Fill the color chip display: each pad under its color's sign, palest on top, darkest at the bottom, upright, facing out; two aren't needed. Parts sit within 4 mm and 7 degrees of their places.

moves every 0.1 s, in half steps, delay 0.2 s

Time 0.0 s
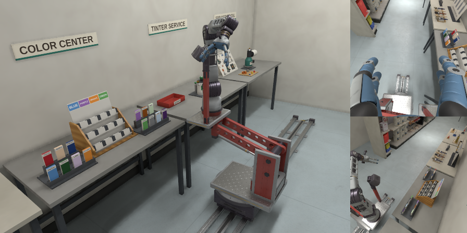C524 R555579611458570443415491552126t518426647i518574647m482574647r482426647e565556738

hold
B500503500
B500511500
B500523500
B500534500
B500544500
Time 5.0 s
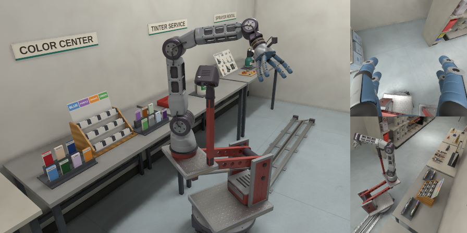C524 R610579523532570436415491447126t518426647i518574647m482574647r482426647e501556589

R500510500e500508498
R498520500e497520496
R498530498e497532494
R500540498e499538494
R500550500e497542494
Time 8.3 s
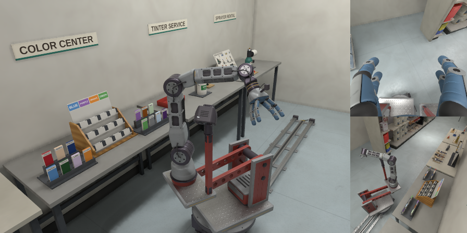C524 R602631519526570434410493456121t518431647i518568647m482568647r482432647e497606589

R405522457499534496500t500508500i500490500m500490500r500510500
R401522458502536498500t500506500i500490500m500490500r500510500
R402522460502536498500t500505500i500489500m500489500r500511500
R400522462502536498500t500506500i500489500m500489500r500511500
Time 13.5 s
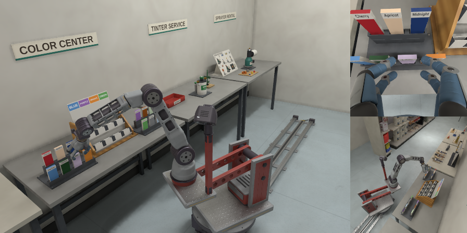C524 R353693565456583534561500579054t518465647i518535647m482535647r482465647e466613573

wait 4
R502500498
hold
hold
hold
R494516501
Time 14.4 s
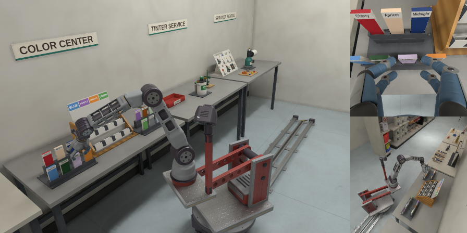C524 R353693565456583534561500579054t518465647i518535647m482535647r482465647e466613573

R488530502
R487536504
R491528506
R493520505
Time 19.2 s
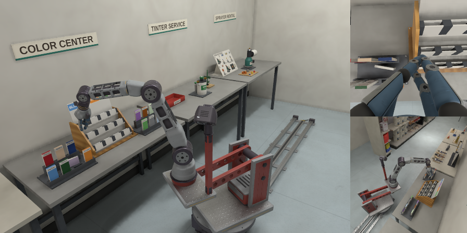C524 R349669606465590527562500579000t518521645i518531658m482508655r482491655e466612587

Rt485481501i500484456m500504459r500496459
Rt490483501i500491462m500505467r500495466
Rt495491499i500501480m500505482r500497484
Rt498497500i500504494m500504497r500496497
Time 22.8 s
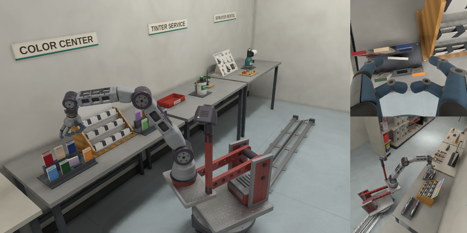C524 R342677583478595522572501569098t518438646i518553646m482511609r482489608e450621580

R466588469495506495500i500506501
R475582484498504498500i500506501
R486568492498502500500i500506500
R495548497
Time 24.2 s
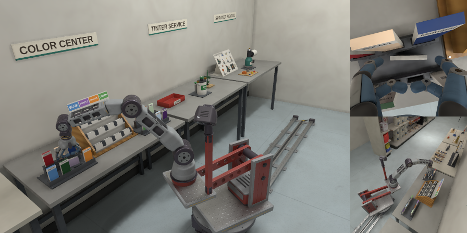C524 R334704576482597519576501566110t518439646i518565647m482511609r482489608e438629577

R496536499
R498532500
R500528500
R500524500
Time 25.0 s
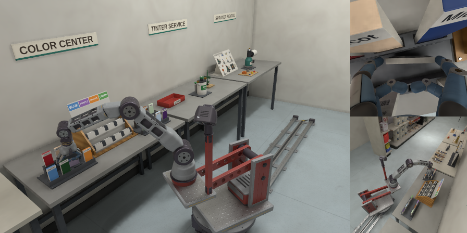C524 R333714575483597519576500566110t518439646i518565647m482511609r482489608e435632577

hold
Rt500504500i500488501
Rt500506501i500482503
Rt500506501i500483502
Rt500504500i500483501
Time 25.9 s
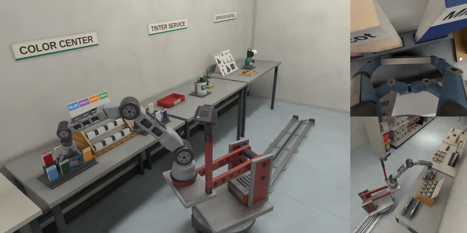C524 R333714575483597519576500566095t518438645i518550649m482511609r482489608e435632577

hold
hold
hold
hold
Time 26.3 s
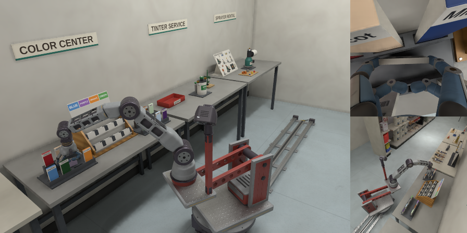C524 R333714575483597519576500566095t518435644i518546649m482511609r482489608e435632577

hold
R500496500
R500478500
R500456500
R500430500
R500412502
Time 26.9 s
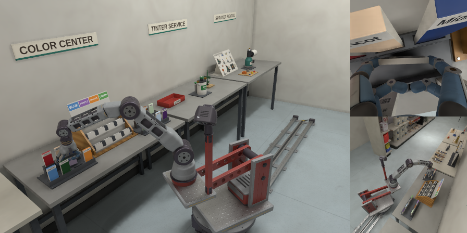C524 R333710575483597519576500566095t518435644i518546649m482511609r482489608e436631577

R505402507500500498500
R515408516501500494500
R538452542497498484500
R558502567496496474500
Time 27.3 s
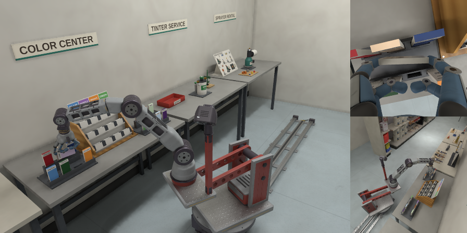C524 R334693576484597519576499566095t518435644i518546649m482511609r482489608e438629577

R572526579493496471500
R576528574491496469500
R578526574487496470500
R582526573485496472500
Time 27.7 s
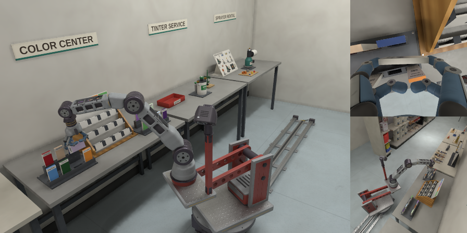C524 R348692590501599515573489568095t518435644i518546649m482511609r482489608e441626583

R585522571483496472500
R587524568479496473500
R588522566478496475500
R590520564476496478500
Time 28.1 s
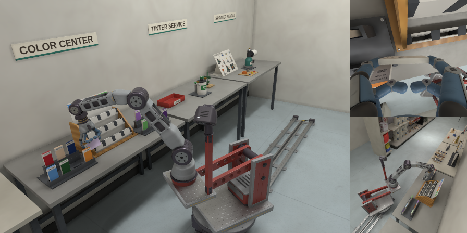C524 R368698607523597501567483573095t518435644i518546649m482511609r482489608e446623594

R591520559472496478500
R593518559470498479500
R595516557466498481500
R592518553467498485500
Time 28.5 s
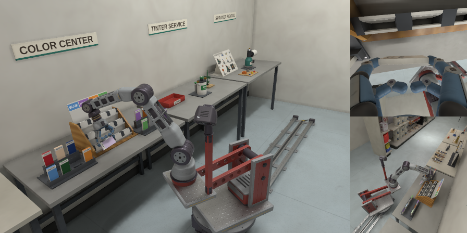C524 R389703620538591483562488577095t518435644i518546649m482511609r482489608e452621603

R574532540472500491500
R551546526481500493500
R526548512
R509540505
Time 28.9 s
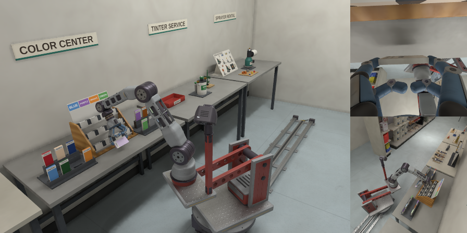C524 R405709628545582465561500579095t518435644i518546649m482511609r482489608e455621611

R500524500500500500500
R498510500
hold
hold
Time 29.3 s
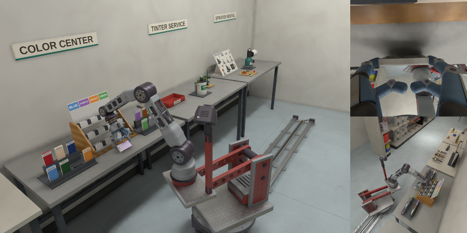C524 R406715629546581464561500579095t518435644i518546649m482511609r482489608e453622612

hold
R500500500
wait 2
Rt500507501i500512500
Ri500517498
Ri500519497
Rt500503500i500516497
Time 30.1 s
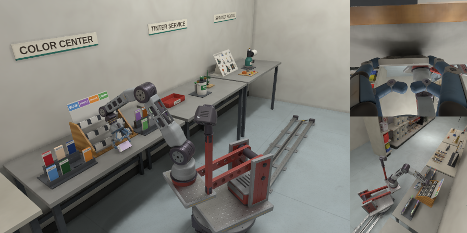C524 R406715629546582464561500579096t518436644i518548649m482511609r482489608e453622612

Ri500507499
Rt500499500i500499500
hold
Ri500496500
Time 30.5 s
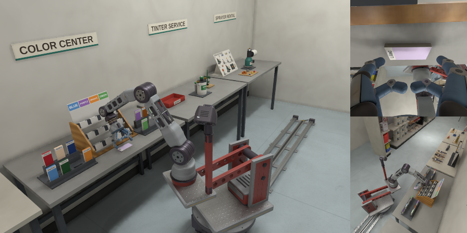C524 R406715629546582464561500579108t518441645i518566646m482511609r482489608e453622612

hold
Ri500499500
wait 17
R498492500
R496484501
R494470503
R493458505
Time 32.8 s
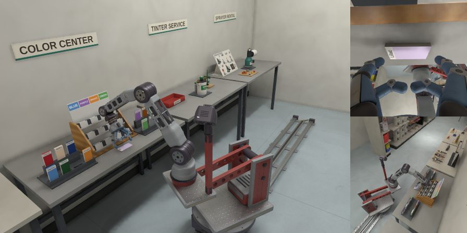C524 R406713629546582464561500579107t518441645i518564646m482511609r482489608e453622612

R491444508
R490434510
R490430510
R489436508
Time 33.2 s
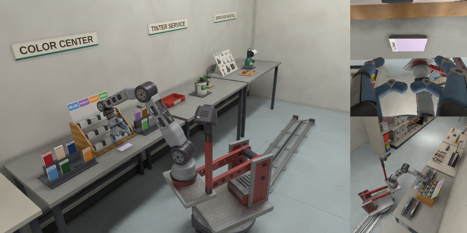C524 R404702630545582465561500579107t518441645i518564646m482511609r482489608e455621612

R493460505
hold
hold
hold
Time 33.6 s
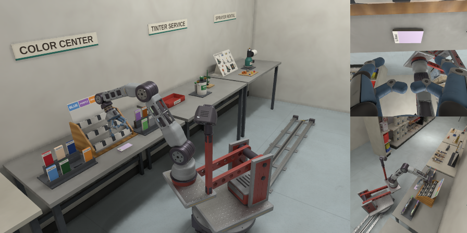C524 R402693631545582465561500579107t518441645i518564646m482511609r482489608e456620611

Rt500499500i500501500m500501504r500499504
Rt500496501i500503500m500510521r500491521
Rt500491502i500506501m500533537r500467537
Rt500488501i500508500m500549532r500450533
Rt500490500i500506500m500551515r500448516
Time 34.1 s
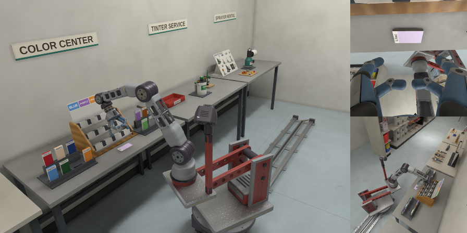C524 R402693631546582464561500579115t518436646i518568647m482522631r482478631e456621612

Rt500494500m500532502
Rm500515498r500485498
Rm500505499
hold
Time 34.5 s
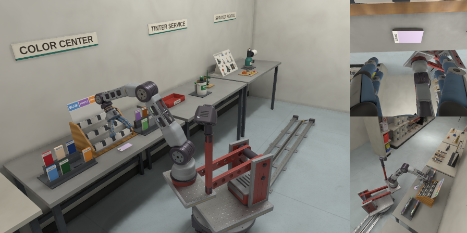C524 R402693631546582464561500579126t518426647i518574646m482571647r482428647e456621612

R499500496500492500500t500509500i500496500m500496500r500503500
R497500492500478498500t500512500i500493500m500492500r500507500
R494502489501466496500t500511500i500490500m500490500r500509500
R494508487501462496500t500508500i500490500m500490500r500510500
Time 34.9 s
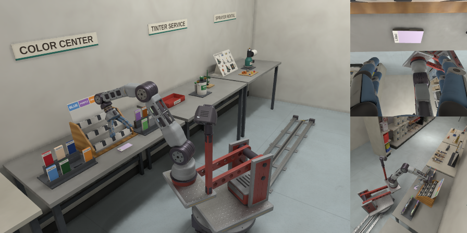C524 R402693631548581468555500583120t518434647i518569647m482569647r482430647e455621611

R496512487500462498500t500506500i500490500m500490500r500510500
R496512489500462498500t500505500i500490500m500489500r500510500
R494512487499462496500t500504500i500489500m500489500r500510500
R494512487501462496500t500505500i500489500m500489500r500510500
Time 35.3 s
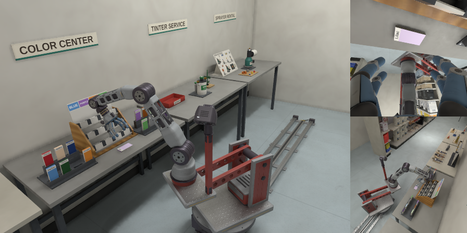C524 R401695629557580483530499595098t518443647i518557647m482556647r482443647e451622607

R496512487502462498500t500506500i500489500m500489500r500511500
R496510487500462498500t500507500i500496500m500495500r500509500
R496512487499462496500t500508500i500495500m500496500r500504500
R496512487501460496500t500508500r500503500
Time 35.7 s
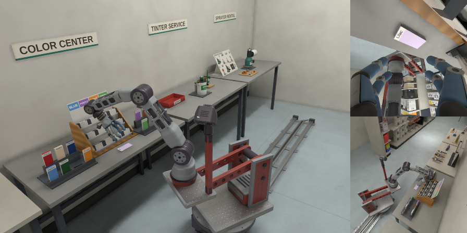C524 R400697626561579499505498600080t518449647i518545647m482545647r482454647e450622603

R496512487502460498500t500504500i500486499m500486499r500512499
R496512487500462498500t500497500i500499500m500499500r500501500
R496512489500462498500t500499500
R496512489499462496500t500504499i500499500m500499500r500501500
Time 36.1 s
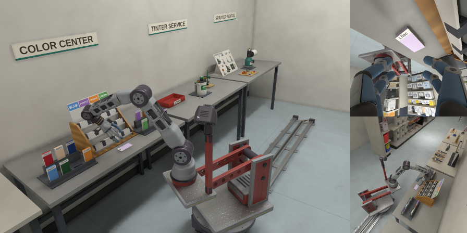C524 R399700624561577519473498596065t518456647i518537646m482537646r482463647e449621596

R498512486501462496500t500503500i500502500m500503500r500498500
R498512486502462498500t500502500i500502500m500502500
R498512486500462498500
R498512488500462498500
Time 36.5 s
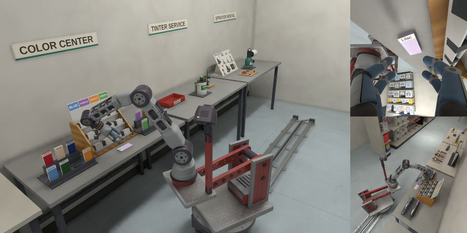C524 R399702622556576534450499586065t518458647i518539647m482540647r482460647e451620593

R498518490500464498500
R501526492500468498500
R502534498500476498500
R505534503
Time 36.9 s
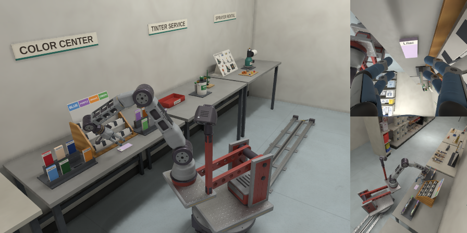C524 R398707620545575549426500568067t518458647i518542647m482542647r482458647e455618587

R505528505
R503516504
R500506502
R500502502
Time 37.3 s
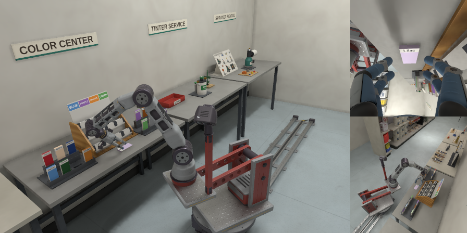C524 R399712620543575551423500564067t518458647i518542647m482542647r482458647e454618587

hold
hold
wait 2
R503512504
R506522509
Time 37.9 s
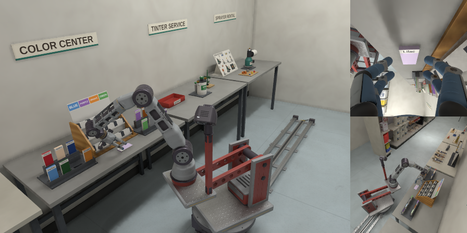C524 R399713621543575551423500564067t518458647i518542647m482542647r482458647e454618587

R506528511500500502500
R505528507
R505524503
R503518504
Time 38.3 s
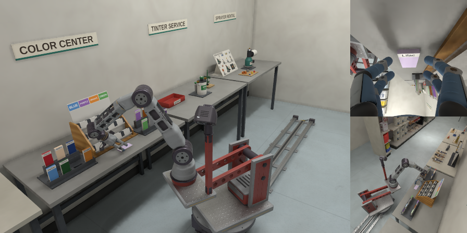C524 R400718623542575551423499564067t518458647i518542647m482542647r482458647e452619588

R503512504
hold
hold
hold
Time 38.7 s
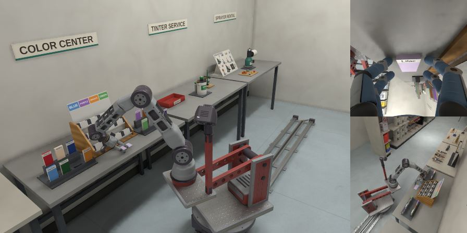C524 R400721623542575551423499564067t518458647i518542647m482542647r482458647e451619588

Rt500503500i500497500m500497500r500503500
Rt500507500i500493500m500493500r500507500
Rt500510500i500490500m500490500r500510500
Rt500512500i500488500m500489500r500511500
R500504500t500512500i500488500m500488500r500512500
Rt500512500i500488500m500488500r500512500
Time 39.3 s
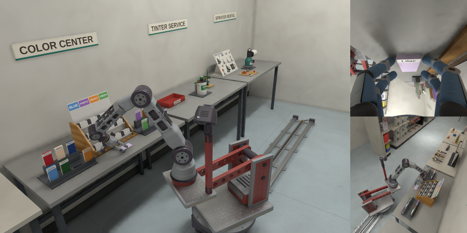C524 R400721623542575551423499564051t518467647i518534647m482533647r482467647e452619588

Rt501502500i500499500m500492500
Rt501514496i500481495m500485495r500515495
Rt501526489i500463485m500472486r500529485
R500504500t501535484i500452476m500464478r500537477
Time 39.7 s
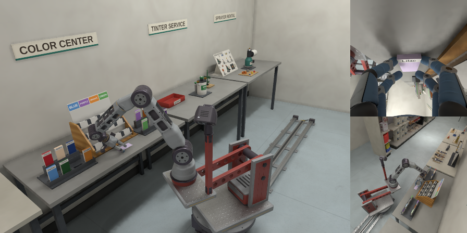C524 R400720623542575551423499564046t518471648i518533647m482522647r482479647e452619588

Rm500475484r500525484
R500500500t500536484i500449475m500477488r500522488
R500484500i500450475m500478488
R500462500t500535484
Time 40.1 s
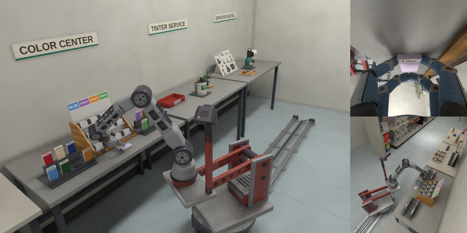C524 R400721623542575551423499564043t519473646i518532647m482505639r482495639e452619588

R494442503499504504500t500530488i500456481m500484491r500516491
R487434508499508508500t500523492i500465488m500492496r500508496
R478440516499514516500t500520494i500469491m500496499r500504499
R471450521498522523500t500523492i500464487m500492496r500508496
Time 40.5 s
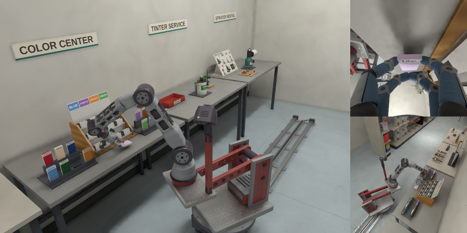C524 R399710624541577550425498566043t519473647i518532647m482506640r482495640e456617589

R468454524497526527500t500527490i500460484m500487493r500513493
R466456526498524527500t500530488i500456481m500483490r500517490
R466456524498524527500t500533486i500452478m500480488r500520488
R466458524497524527500t500536484i501449474m500477485r500523485
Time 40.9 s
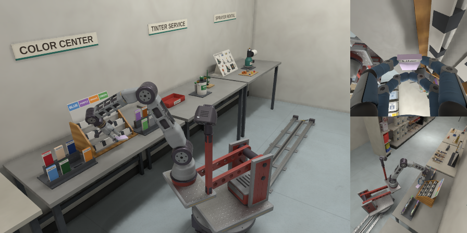C524 R392700629534584542439486578043t519473647i518532647m482506640r482495640e460615592

R466458526497524527500
R468458524497526527500i501449474
R468458524498526527500i501450475
R466456524499524529500
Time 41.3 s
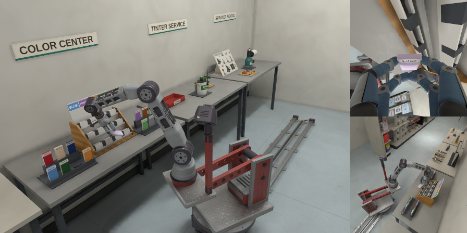C524 R385691634524591534458478588043t519473647i518532647m482505640r482495640e461615595

R466458524497524529500
R468458524497524527500
R468458524498524527500
R466458524498524527500
